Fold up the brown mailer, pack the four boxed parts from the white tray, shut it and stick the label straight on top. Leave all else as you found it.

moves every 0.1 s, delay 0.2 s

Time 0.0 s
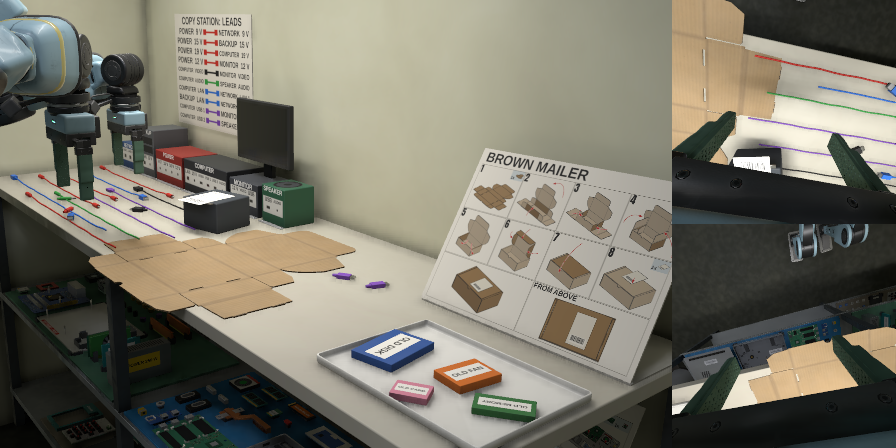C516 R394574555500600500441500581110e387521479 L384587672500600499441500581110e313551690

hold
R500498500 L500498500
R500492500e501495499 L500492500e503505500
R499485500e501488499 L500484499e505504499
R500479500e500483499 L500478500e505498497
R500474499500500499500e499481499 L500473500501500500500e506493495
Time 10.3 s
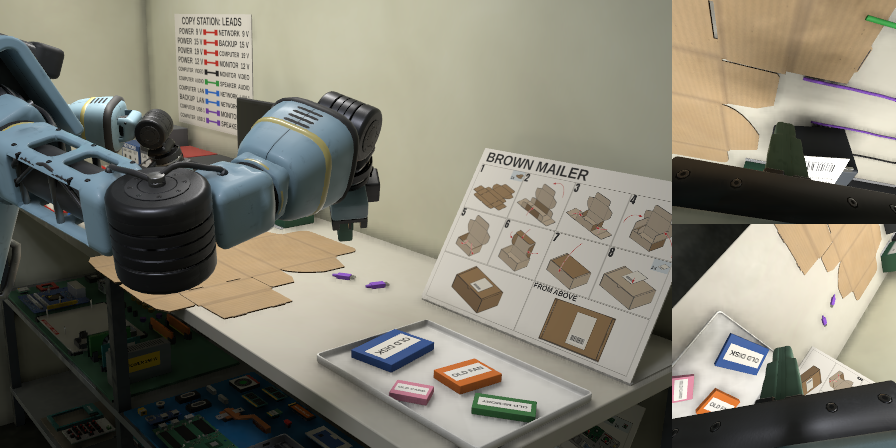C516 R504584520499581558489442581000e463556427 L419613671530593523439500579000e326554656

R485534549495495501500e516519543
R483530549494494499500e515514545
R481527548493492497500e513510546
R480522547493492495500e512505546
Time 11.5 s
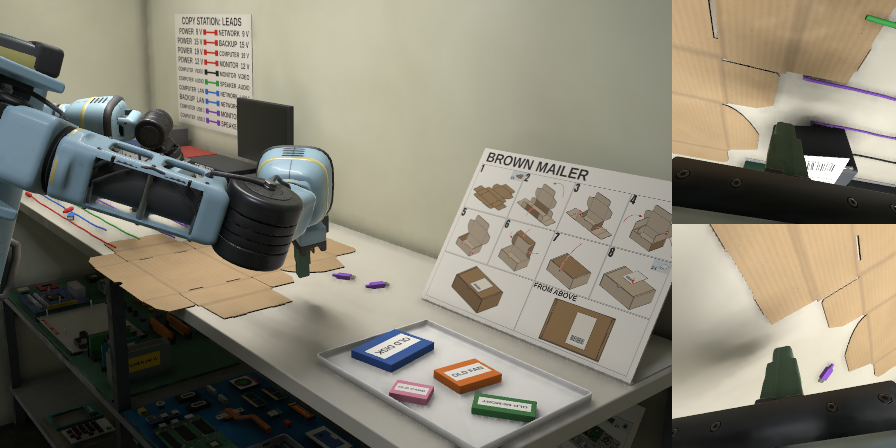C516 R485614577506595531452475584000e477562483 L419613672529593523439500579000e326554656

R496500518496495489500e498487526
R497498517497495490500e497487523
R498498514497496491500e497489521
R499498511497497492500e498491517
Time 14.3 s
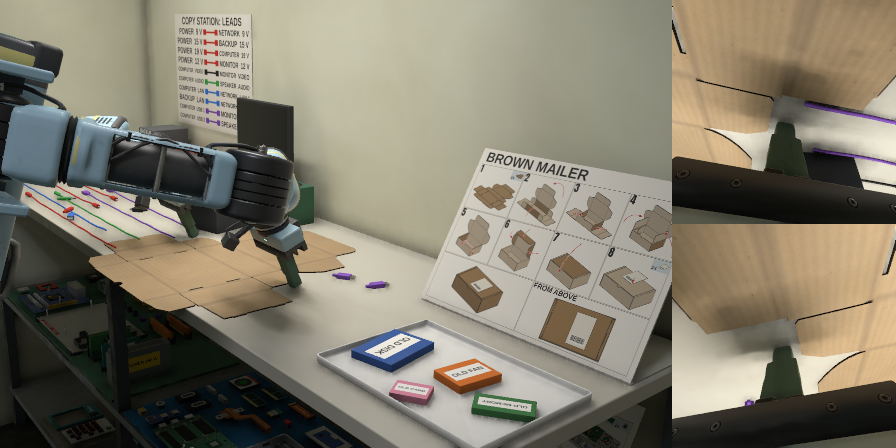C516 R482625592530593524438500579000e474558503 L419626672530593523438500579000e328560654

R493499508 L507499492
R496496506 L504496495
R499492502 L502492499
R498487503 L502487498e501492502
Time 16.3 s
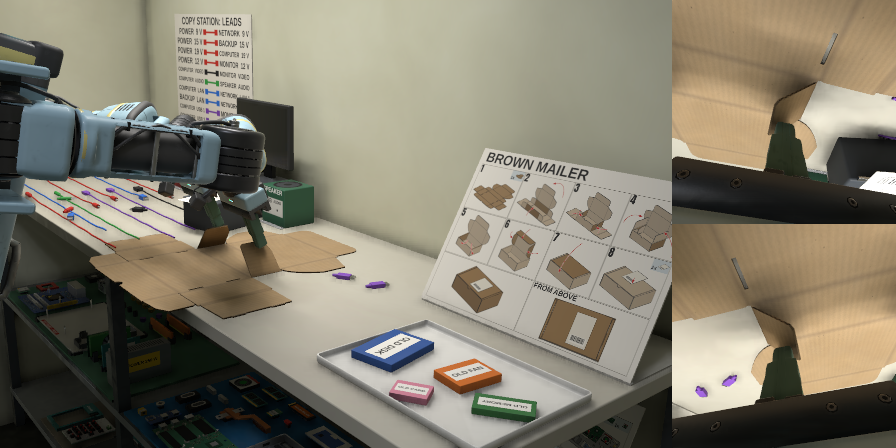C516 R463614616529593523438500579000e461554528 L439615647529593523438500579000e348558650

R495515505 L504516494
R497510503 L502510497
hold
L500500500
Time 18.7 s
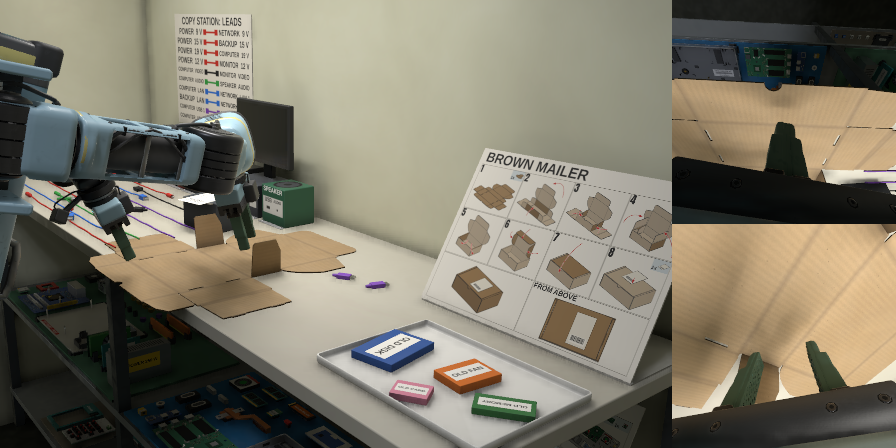C516 R456614619521597510518486597064e451556537 L402618593529593523457491590000e347568647

R494508502503528507500 L498510468503507501500
R493510502502529508513
R493509503502529508500 L500501500
R493509503503527507500
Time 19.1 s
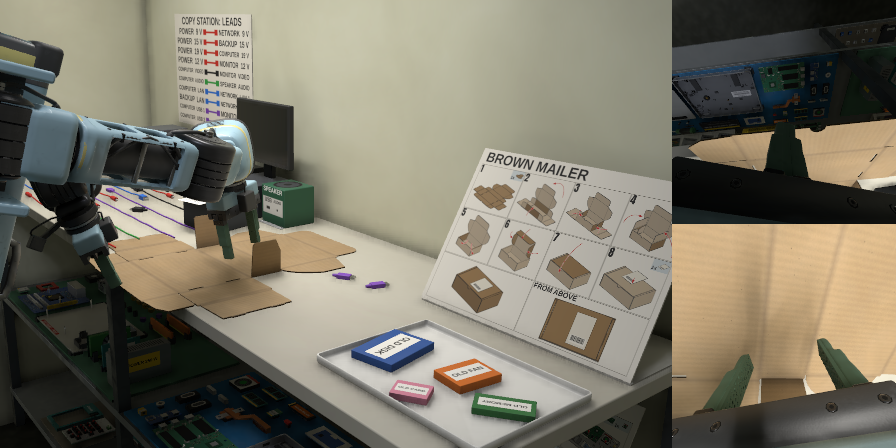C516 R453618620513599507559487580090e447558539 L400623579530593524467487593000e358574638

R496506501502516504500
hold
hold
R500500500500500500500
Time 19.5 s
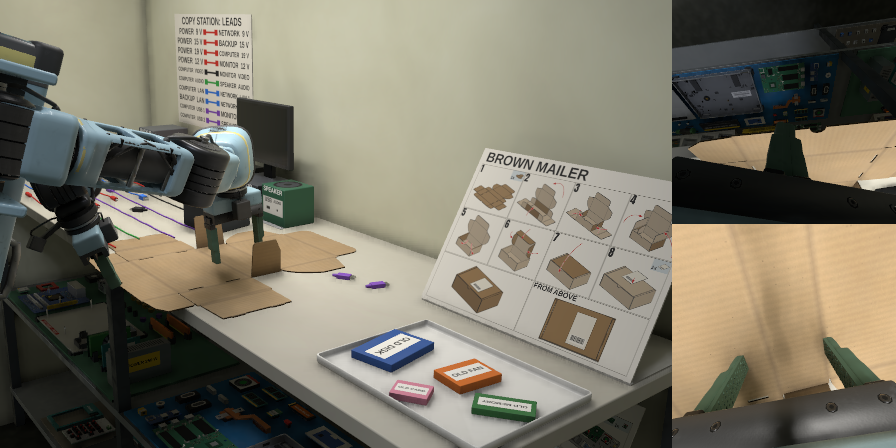C516 R451620621508599507578489562090e446560540 L400623579529593523467487593000e358574639

hold
R500501500 L500502500
R500506501 L500514503
R500512503500501500500 L500526505500501500500
R500514502 L502520506
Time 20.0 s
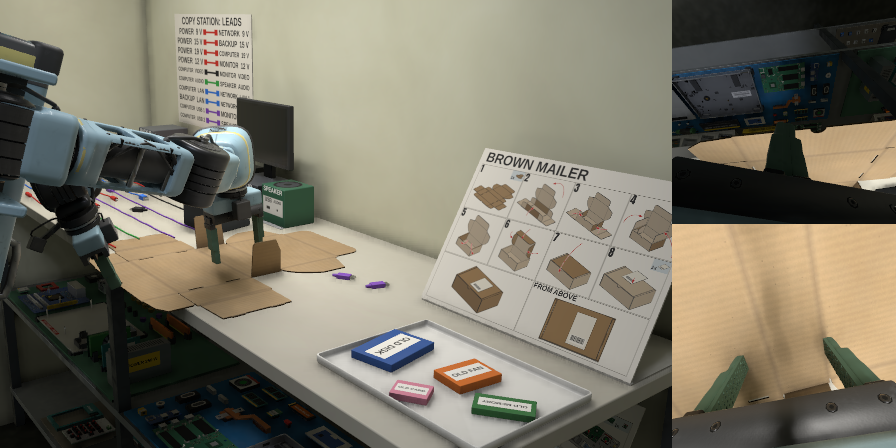C516 R451621621508599507578489561090e445560540 L400625580530593524467487593000e357575639

R499512501 L505507505
R500511500 L506500504
R500513500 L505500504
R500514500 L504498505
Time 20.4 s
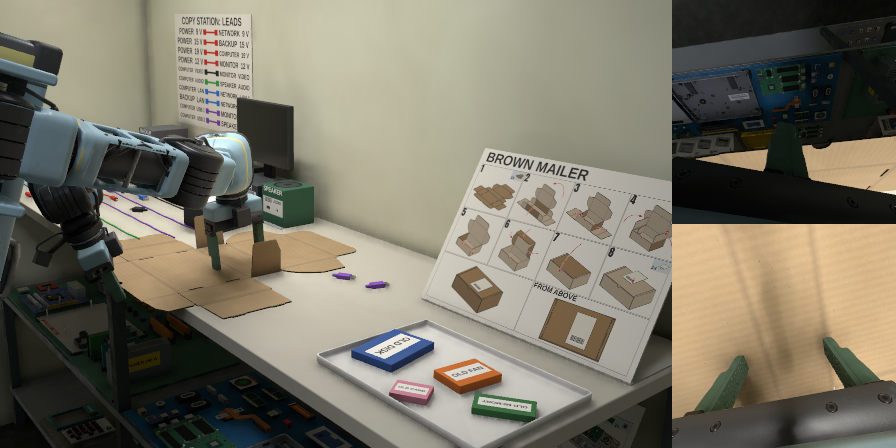C516 R451624621508600506579490561090e442561542 L402630582530593523468487594000e354576639

L505494505
L505488506
L506483507e505489505
L509479509e506485506
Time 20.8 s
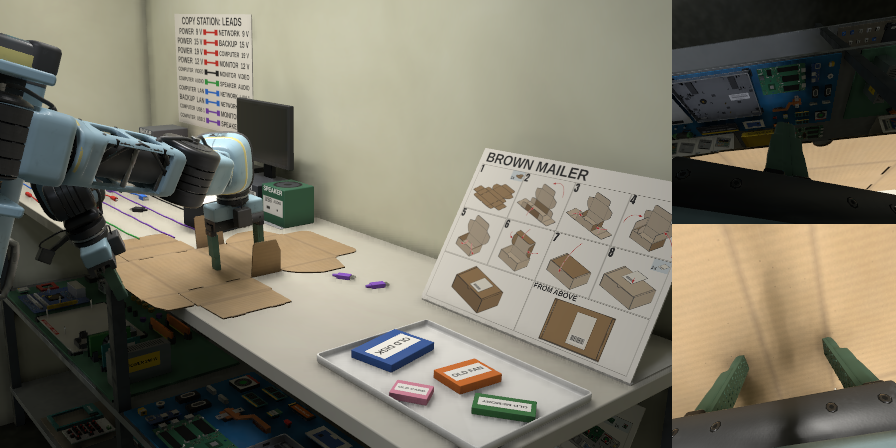C516 R451624621506600506579492561089e442561542 L402628582529593522468487594000e355575640

L512476511
L516475515
L518477517500499499500
L520479518498495500500
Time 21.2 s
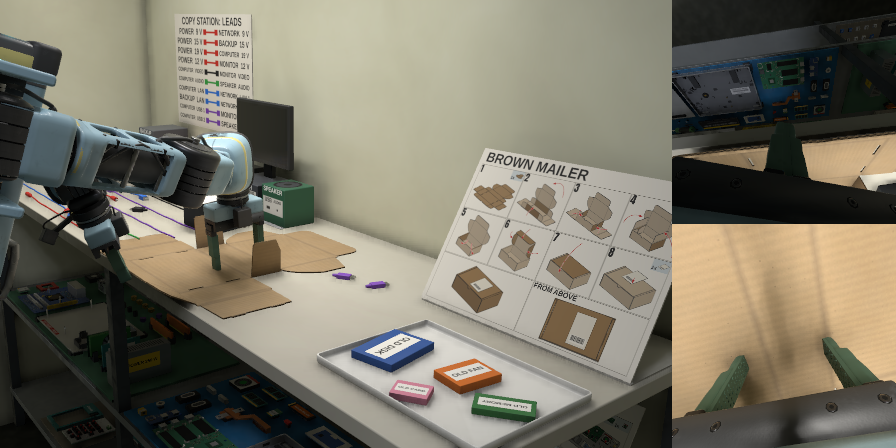C516 R451624621506600506579492561089e442561542 L405619584529593522468487594000e357569642

L519483519496491500500
L520488520495489500500
L520494521494488501500
L521499521494488501500e499495502
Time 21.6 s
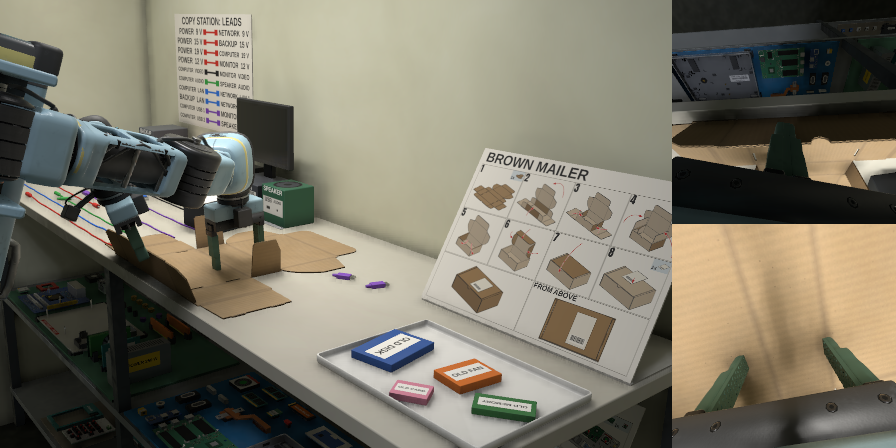C516 R451624621506600505579492561089e442561542 L413612591526594520459493591000e357565644

L520504521496489501500
L519509520498491500500
L518513517498494499500
L516515514498497501500
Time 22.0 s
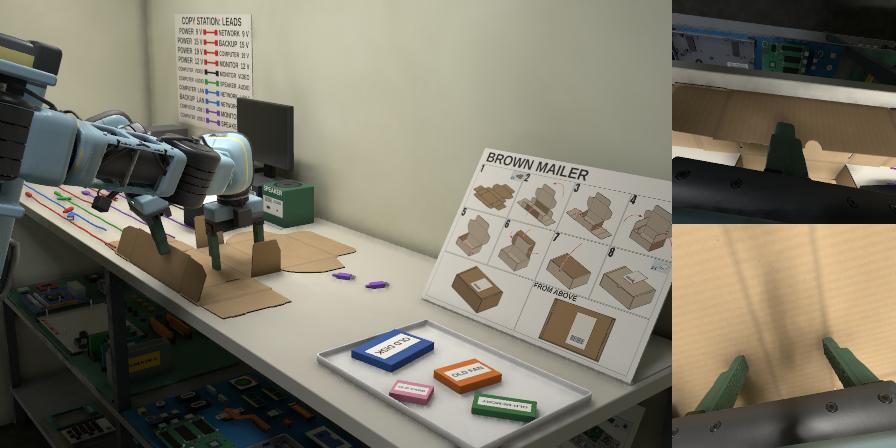C516 R451624621506600505579492561089e442561542 L422613598521596517445498584000e357565644

L513516512498499503500
L510517510497499504500
L510519510497499504500
L509521509497500504500
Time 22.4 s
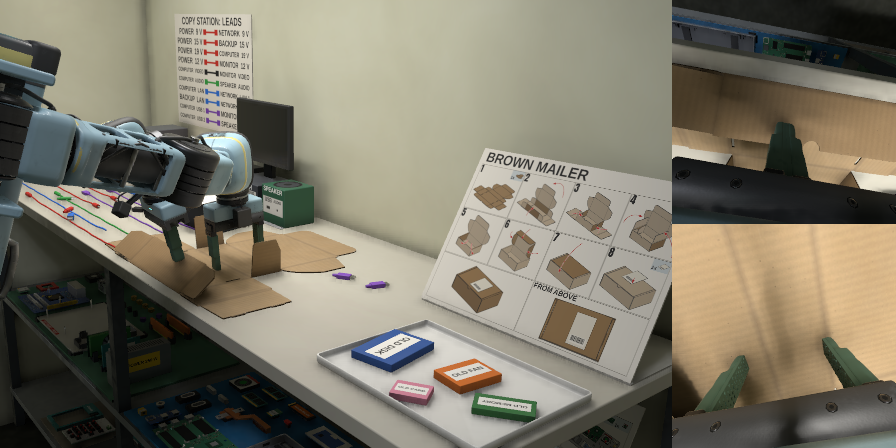C516 R451624621507600506579491561088e442561542 L426618601516598512443499582000e357566643

L508521509497500503500
L508520508
L507519508500499501500
hold
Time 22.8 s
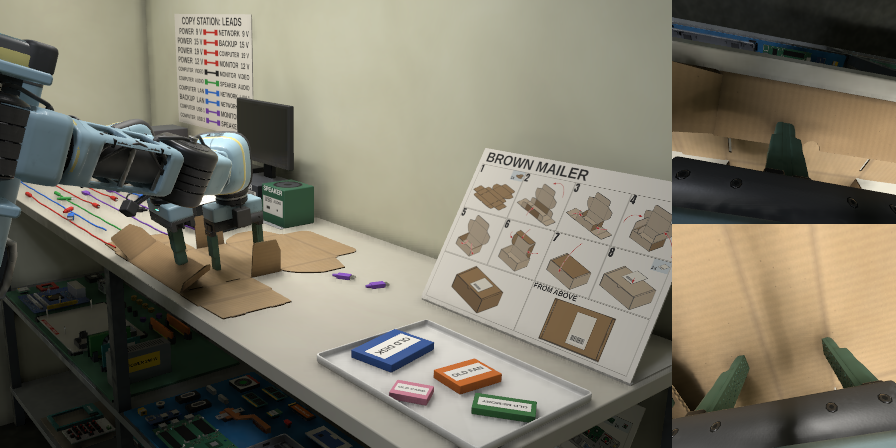C516 R451624621507600506579491561089e442561542 L427621602513599509443500582000e358567642

hold
L504509505500500500500
hold
hold
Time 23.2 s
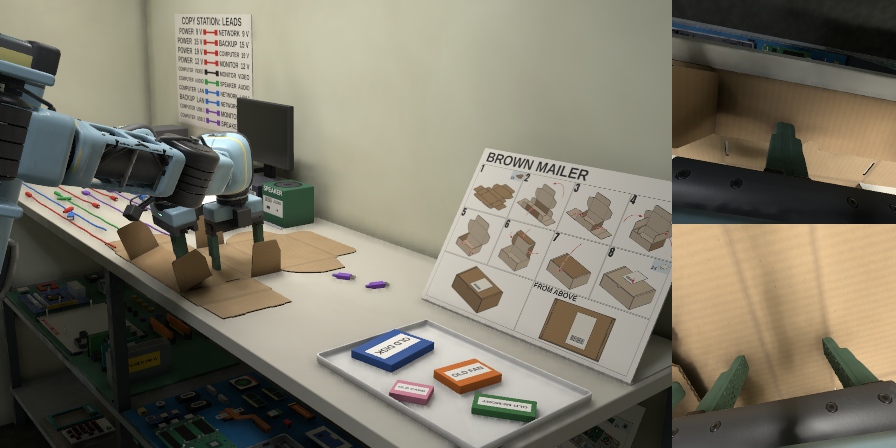C516 R451624621507600506579491561089e442561542 L427621602512599509443499582000e358568642

R501512500 L501499502503500496500
L497489499506500493500
R501511500 L492482495505502495500e497491506
R500510500 L487477490503504499500e499487506
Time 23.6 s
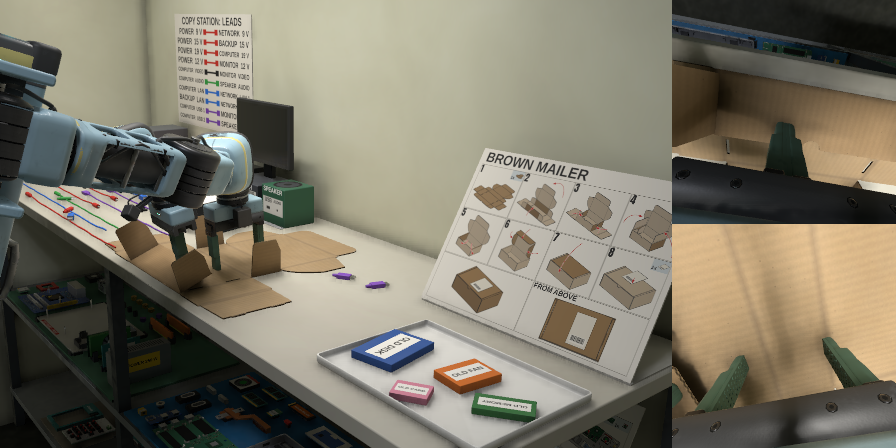C516 R451624621506600505579492561090e442561542 L427619602517598513443499582000e357567643

R501509500 L483471489500510503500
R501508500 L480466494499516506500
L473477506501525507500
L465491515504532506500
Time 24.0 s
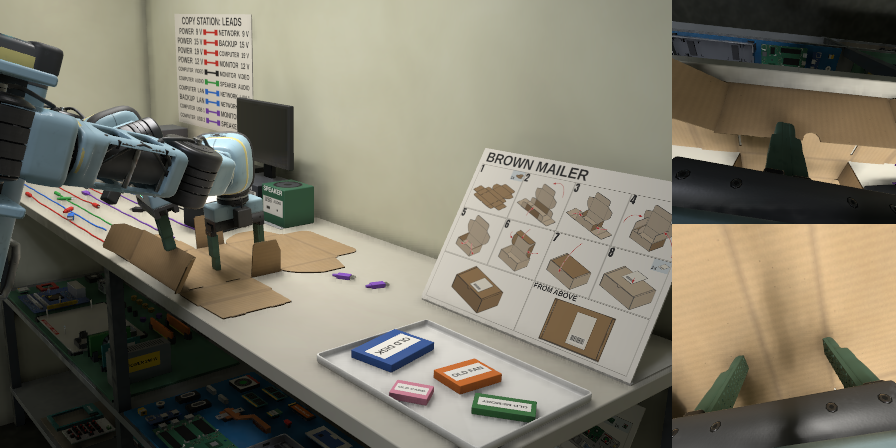C516 R451624621507600506579491561090e442561542 L420607598517598512455496589000e356561646

L460500520504535506500
L461501522504536505500
L462501522505536505500
L462501521505535505500e453485510
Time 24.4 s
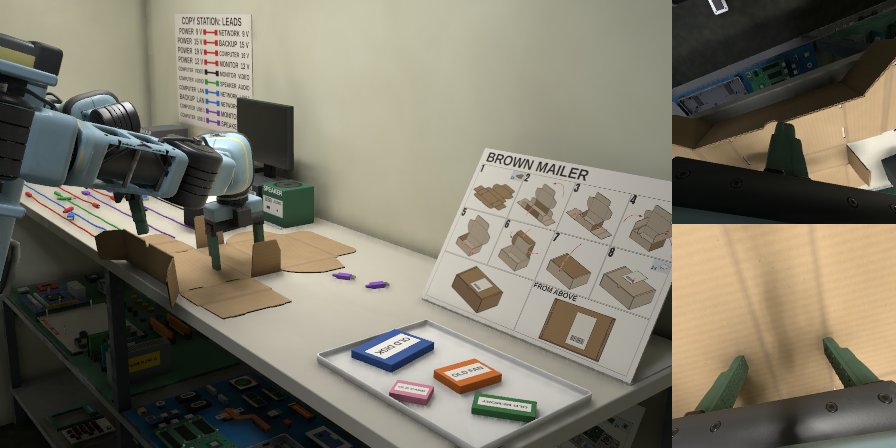C516 R451624621507600506579491561090e443561542 L402605608515598510511488599000e340555653

L461501522504535506500e451484507
L461501522504535506500e449486503
L461502521505535505500e449488499
L464501520505533505500
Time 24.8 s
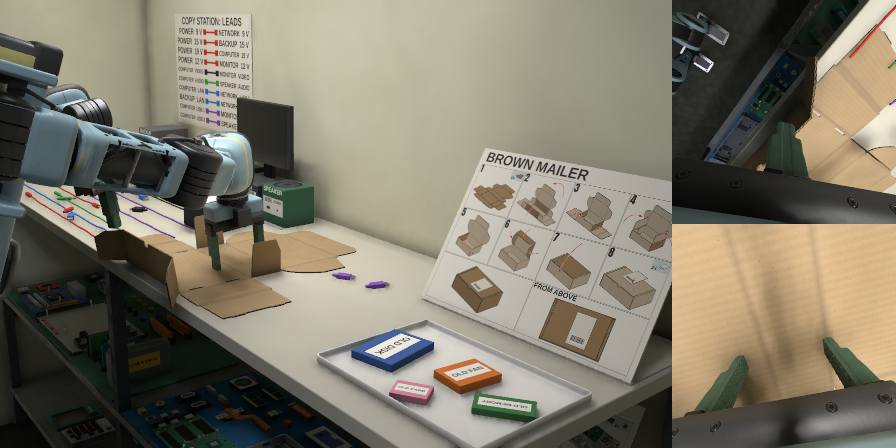C516 R451624621507600506579491561090e443561542 L385605617513599509560484579000e318549657

L478501513503521504500
L493500505
hold
L501501500500500500500
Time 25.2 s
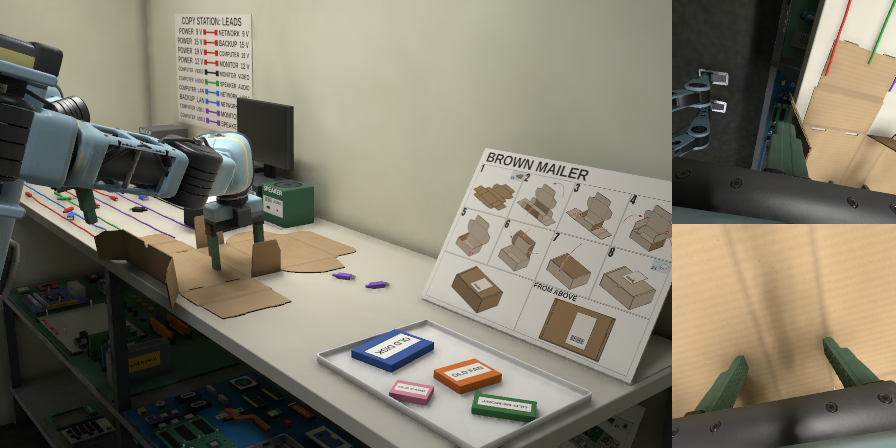C516 R451624621507600506579491561090e443561542 L377605622512599510578484561000e305546656

hold
L500504501
L502519501501500498500
L503535501503500497500
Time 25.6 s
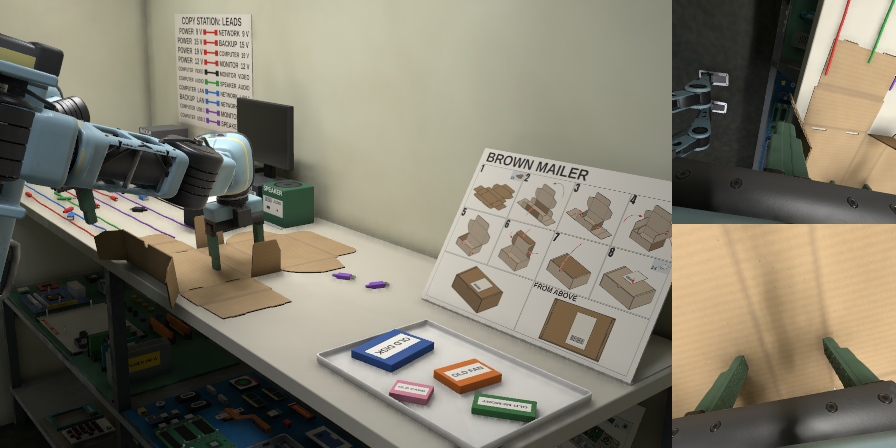C516 R451624621507600506579491561090e443561542 L377605622513599510578484560000e305546656

L503542500503500496500
L504540502503500495500
L506525510
L507508518
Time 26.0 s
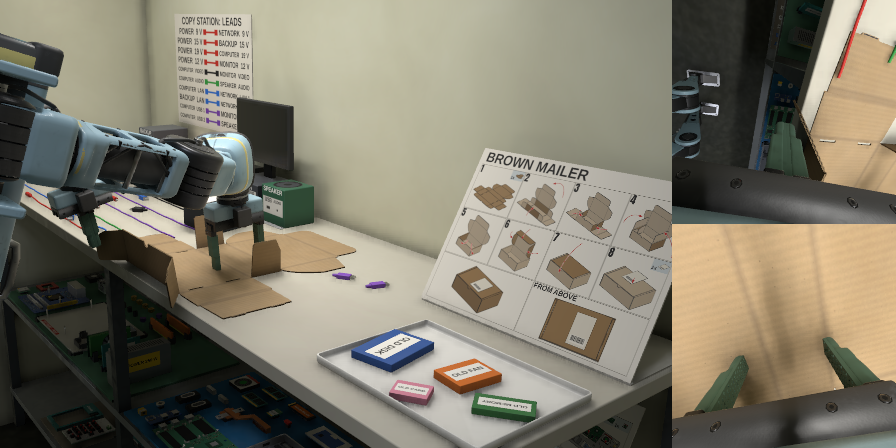C516 R451624621507600506579491561090e443561542 L379623622519597514577477560000e305553655

L508501521
L508500519500500500514
L510500518500500500507
L513500517500500500523e508496502
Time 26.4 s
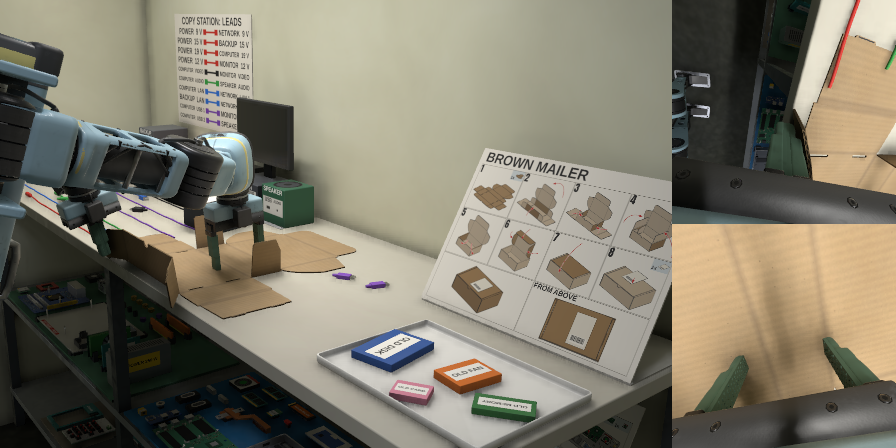C516 R451624621507600506579491561090e443561542 L382623629519597514577476559002e304553655

L513500512499500502500
L513498506497500505536
L513496500494500507500
L514494495493500508531
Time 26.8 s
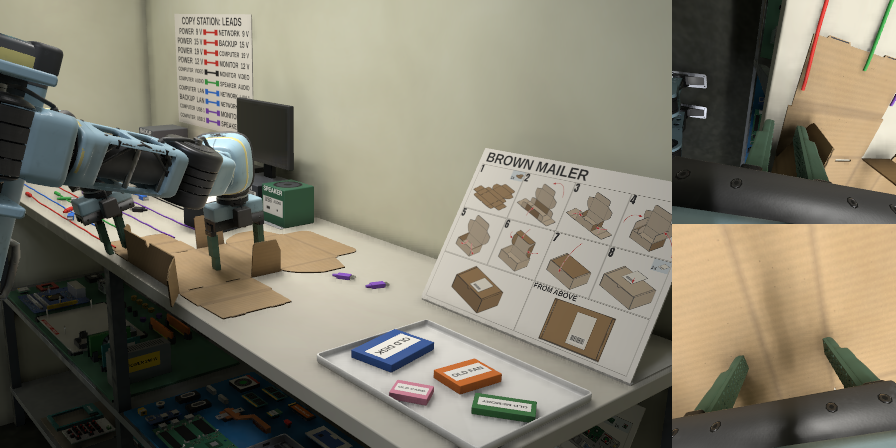C516 R451624621507600506579491561090e443561542 L387623634515598512578480560038e309552656

L515492490492500509500
L516492485492500510507
L518493483495500507500
L518495483498500503486
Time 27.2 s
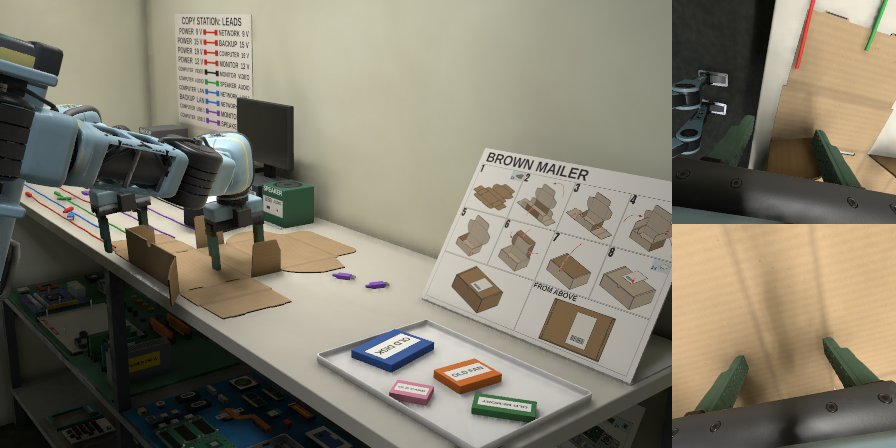C516 R451624621507600506579491561090e443561542 L393619630502600502579497561067e321552656

L518495482
L517496481500500500475
L514498481500500499500
L510499482500500499469e516500498
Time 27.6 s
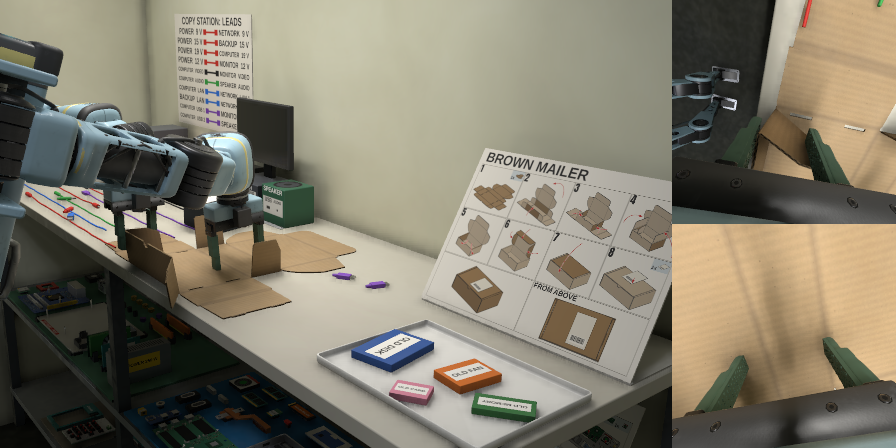C516 R451624621507600506579491561090e443561542 L400617622499600500579501561040e332553655

L503500486
L499500491
L500501495500500499495
L501501498500500500495
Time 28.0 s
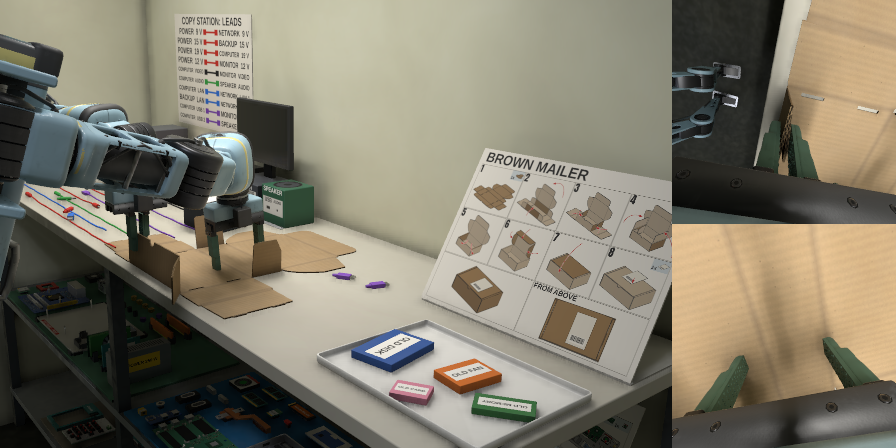C516 R451624621507600505579491561090e443561542 L401617616500600500579500562010e336554655

L501501499499501500495
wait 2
L505499502500501500514
L509498504500501500537
L513496507500501499500
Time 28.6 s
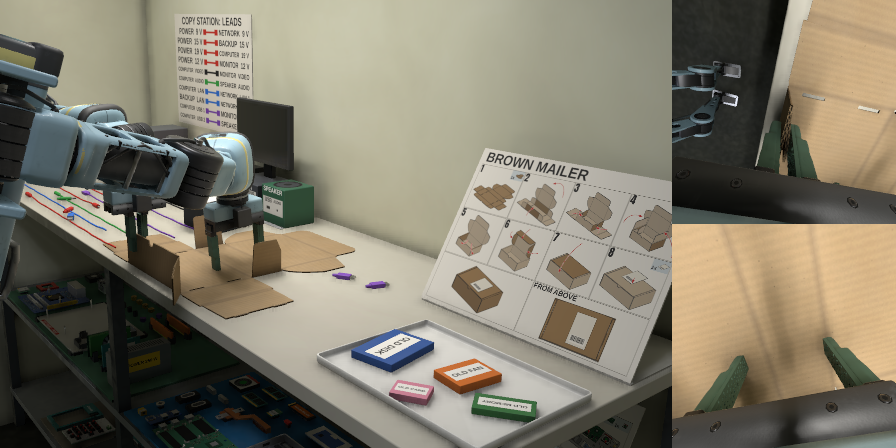C516 R451624621507600505578491561090e443561542 L401617616499600500578500562009e336554655

L510495507500501500523
L506487507
L503478507
L501474508
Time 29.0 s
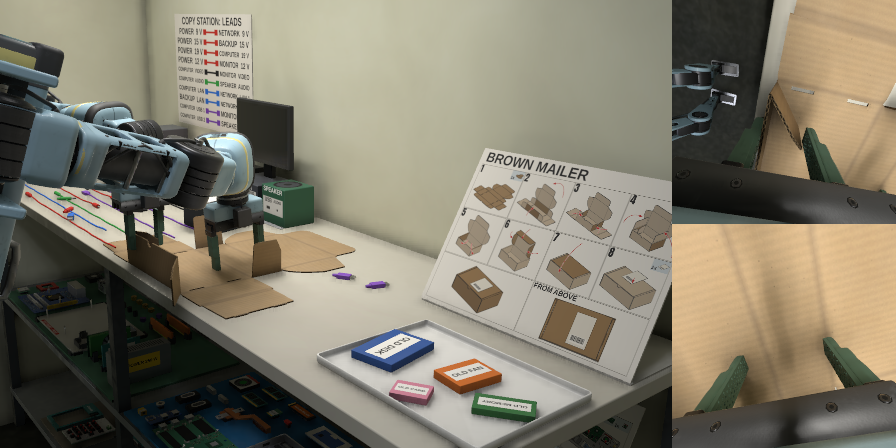C516 R451624621507600505579491561090e443561542 L406615618499600500579500561048e339552654

R500507501 L500475510500498500500
R500498499 L500481518500485500500
R499490497 L499489526499472500495e489492502
R493490489500500500500e515506487 L498492530500466500500e487493502
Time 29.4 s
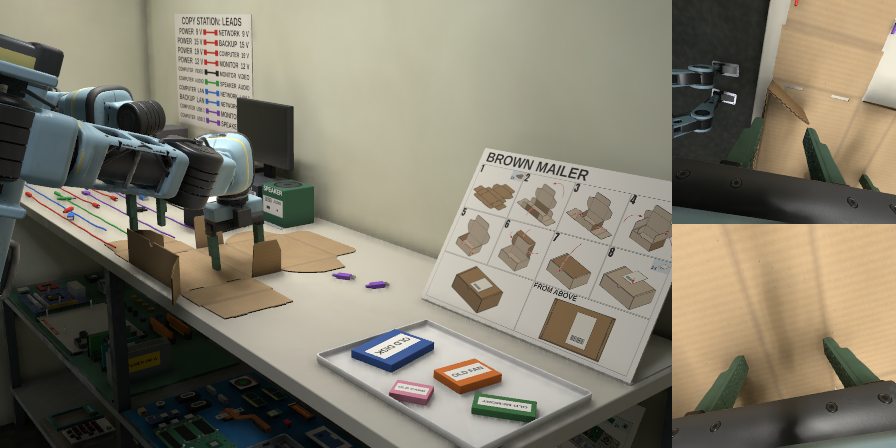C516 R451624621507600506579491561090e444561541 L406604623500600500573500568048e337548656

R484496480499500502497e516512482 L498493531500464500497e489495502
R481504475498500502500 L502498530500464500500e494499501
R481501476498500502500 L510497531500464499500e501498500
R480504475497500503500 L519501529500465500500
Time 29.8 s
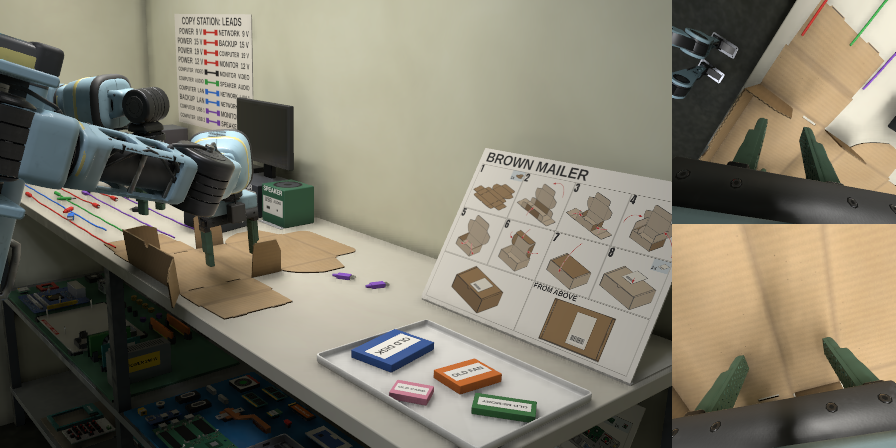C516 R446621614506600505579492561087e450565534 L406600636500600500529500596040e332545657

R480503475497500503497 L529503527500466500500
R480503475497500503500 L536504525500466500500
R482503477498500503500 L540506524500466500496
R488502486 L542507524500467500500
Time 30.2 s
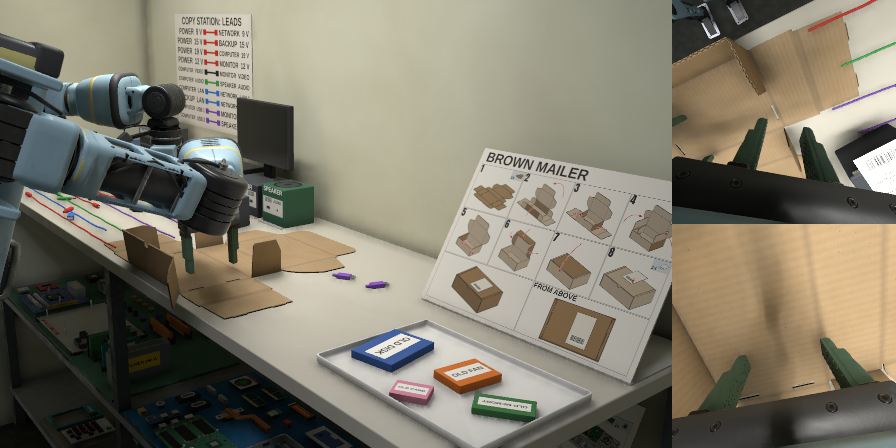C516 R438622605502600502579497561084e455570528 L416601647500600500484500599040e342546655

R496501495499500501500 L539507522501469500500
L524504513501480499500e525498490
L509502504
hold
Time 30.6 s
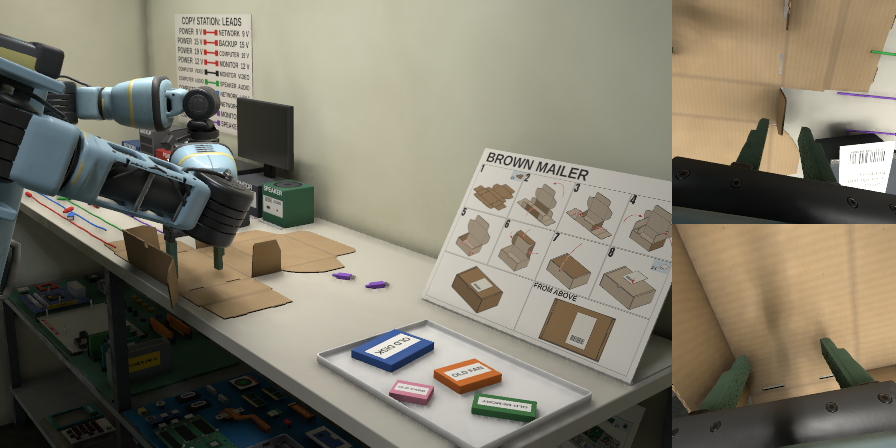C516 R434623600500600501579500561084e456571525 L433604656499600499439500579036e357547649

hold
hold
hold
hold
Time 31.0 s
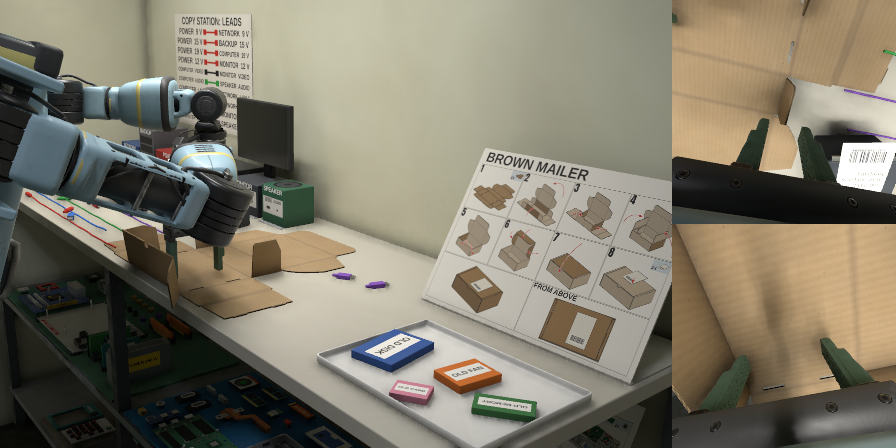C516 R434623600500600501579500561084e456571525 L433603656500600500439500579036e357547649

R498505500 L499507501500500500496
R497509500500499500500 L499515501500500500491
R498513500 L499519501
R500513500 L499518500500500500495
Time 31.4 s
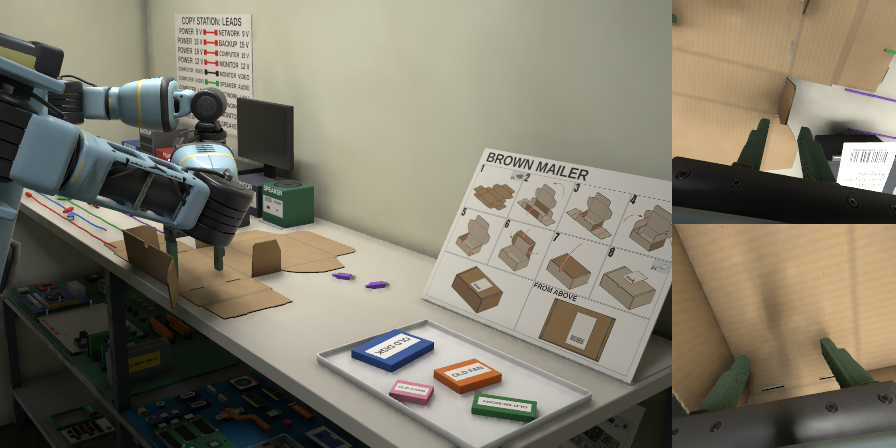C516 R433624600500600500579500561084e455572525 L433605657500600500439500579027e357548648

R500513500 L499518500
L499518502
L500511502
hold
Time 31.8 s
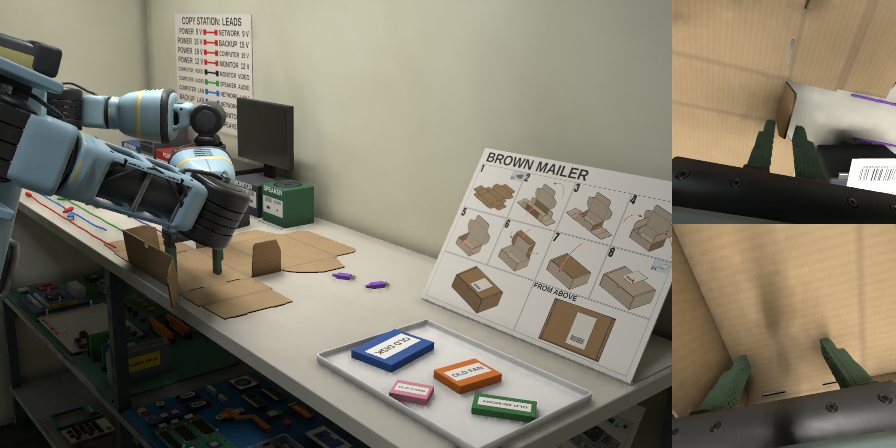C516 R433625600500600501579499562084e455572526 L432614656500600500439500579022e357552648

L501500501
L501500502500500500478
hold
hold
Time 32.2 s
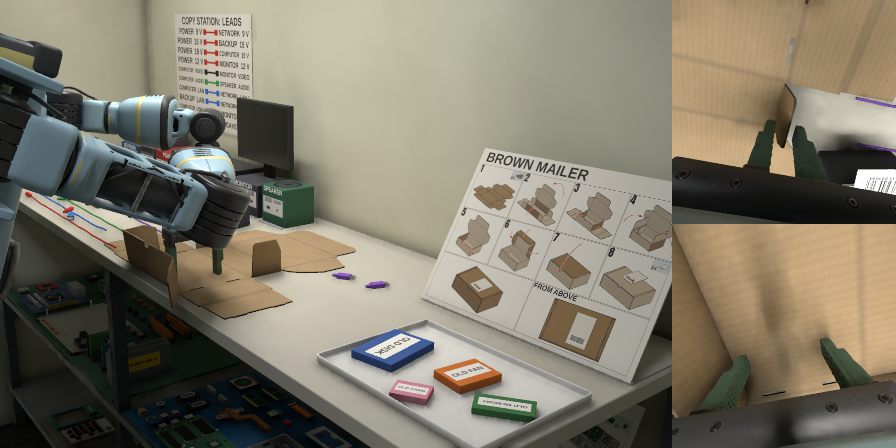C516 R433625600501600501579499562084e455572526 L432615656500600500439500579022e357552648

hold
hold
hold
L497499504
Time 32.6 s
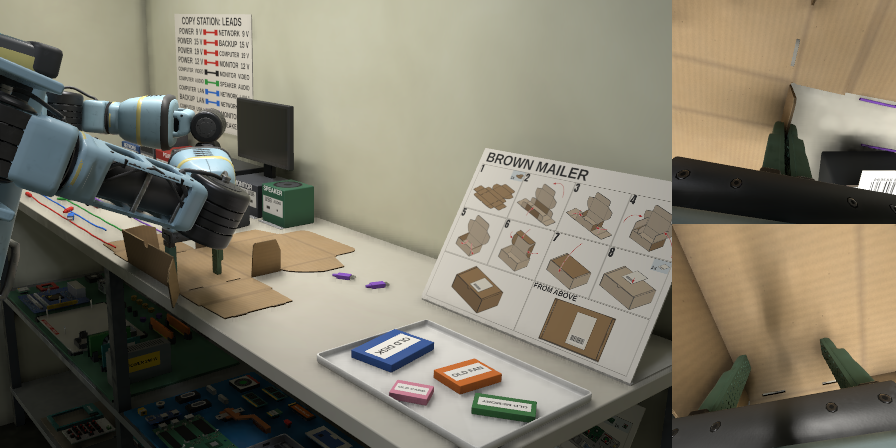C516 R433625600500600501578499562084e455572526 L433615655501600499439502579002e357553648

L495497502503500500507
L492494499504500499500
L489491495504500498500
L487490491504500497507
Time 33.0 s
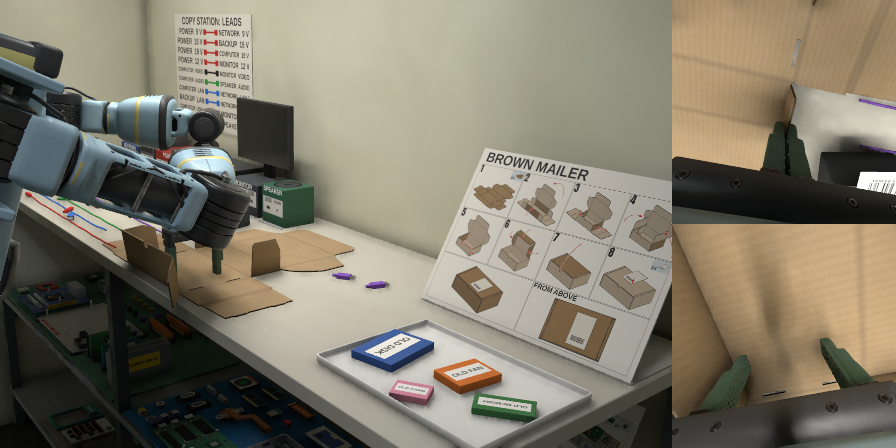C516 R433625600500600501578499563084e455572526 L432614655503600501438501579003e353552649

L485490488505500496500
L483493486505501495500e475494509
L483496485504501495500
L482500483504501496500
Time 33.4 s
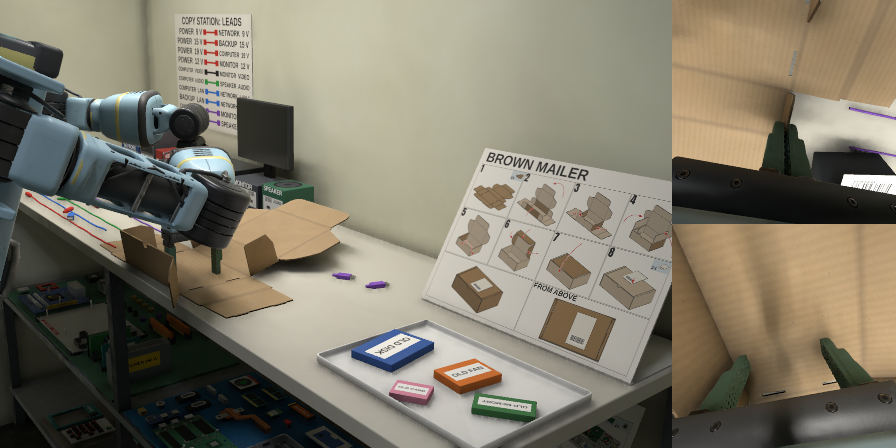C516 R433625600500600501577499564084e455572526 L426610650512599509438500578003e343551653

L482504483504501496500
L483508484504501496500
L483512485503501496500
L485515486503501496500
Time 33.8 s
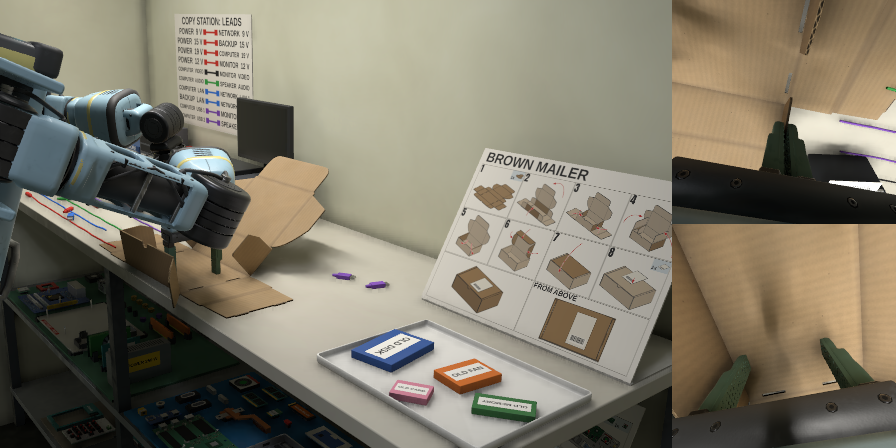C516 R433625600500600501577499564084e455572526 L419610645519597516438500578003e334552655

L486517487503501496500
L488519489503501496500
L491520491502500497500
L498522497501500499500
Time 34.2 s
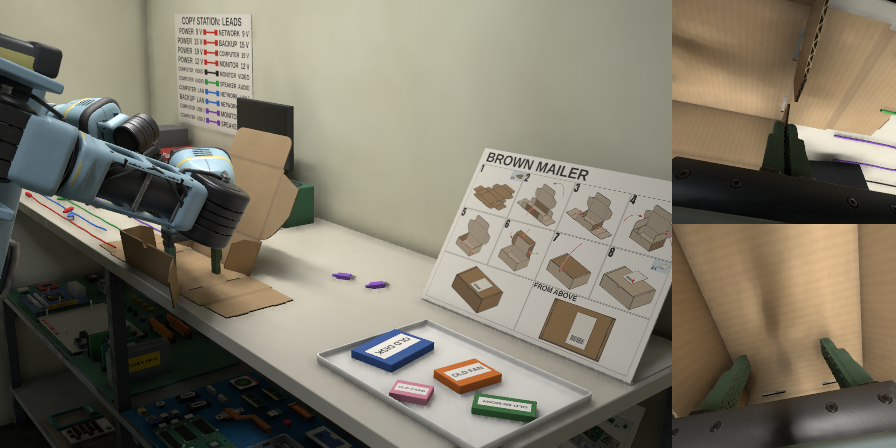C516 R433625600500600501577499564084e455572526 L413614640527594522438500579003e327555656

L505524502
L506522504e506505498
R501513498 L504519503
L503517503
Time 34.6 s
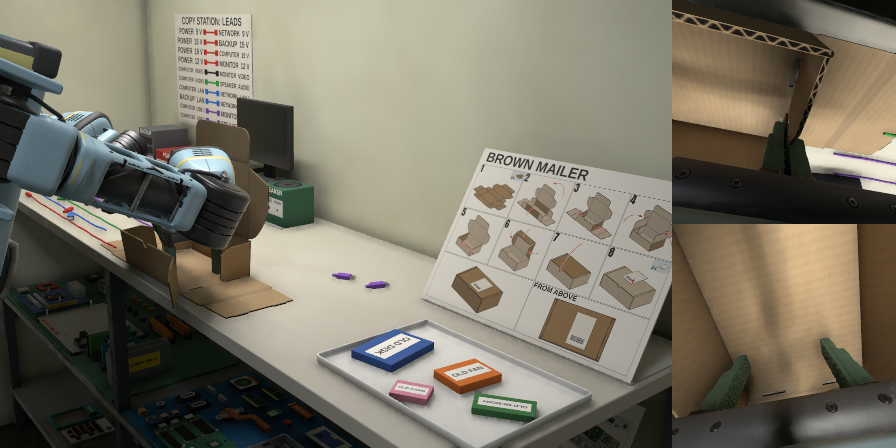C516 R433625600500600501578499563084e455572526 L412622639530593523438500578003e327558655

L502517502
L500515500
L499513499
hold
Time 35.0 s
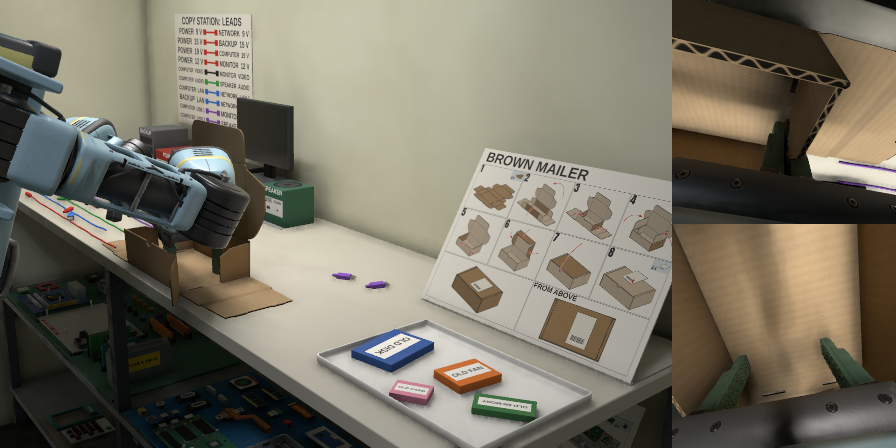C516 R433625600500600501578499562084e455572526 L413625640529593523438500578003e328559655

hold
R501490498
R501468497499501500465
R500449495
R498450488500500500460e516473497
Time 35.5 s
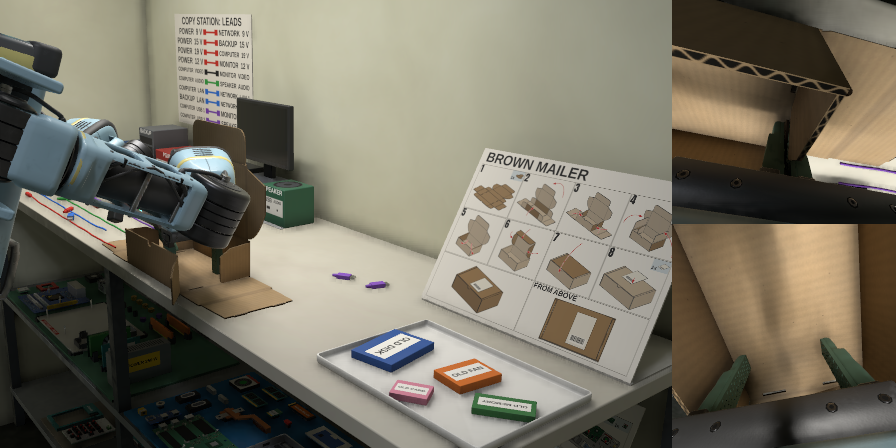C516 R433622600500600500578500562084e456570526 L414625640529593523438500578003e327559655

R494463476501500499460e522473488
R490478464502500497462e524480479
R486492453503500495500e523488473
R483501447504500494479e521491471
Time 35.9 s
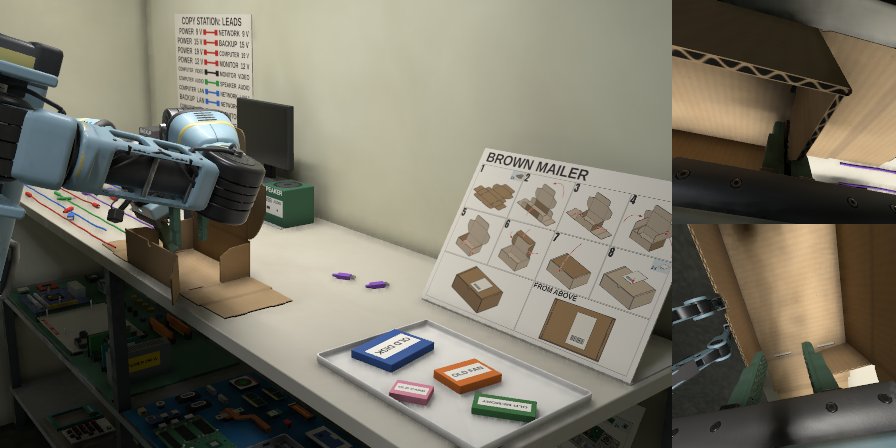C516 R430603589503600503579496562021e465559520 L414625640529593523438500578003e327559655

R482506444504500494500e517497471
R484506447504500495500e512503475
R490505467
R496503488500500499500
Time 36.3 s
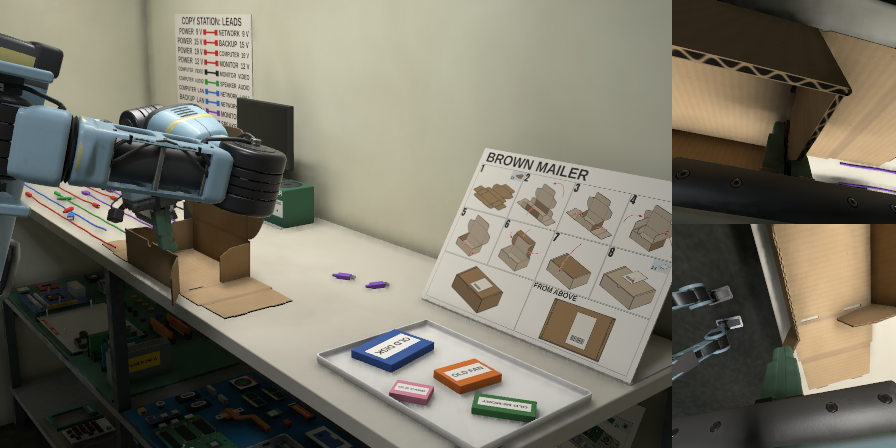C516 R423603569511599509578486561000e472558508 L414625640529593523438500578003e327559655

hold
hold
hold
hold
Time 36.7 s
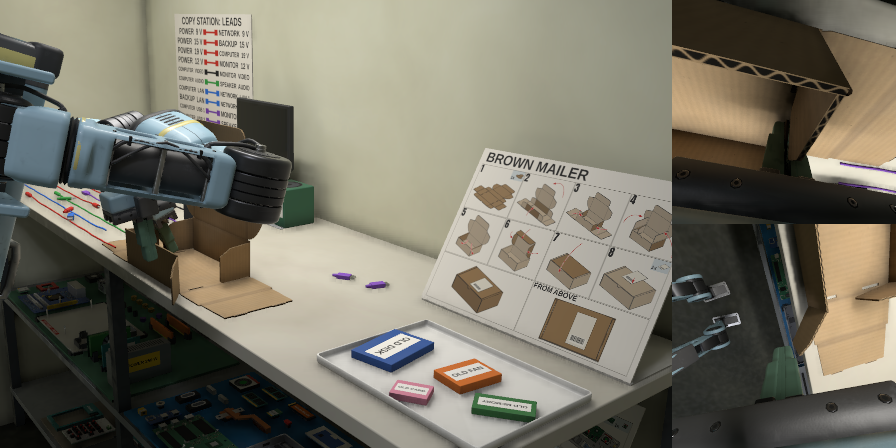C516 R421604563513599510577484561000e472558507 L414625640529593523438500578003e328559655

hold
R501502502
hold
R500501501
hold
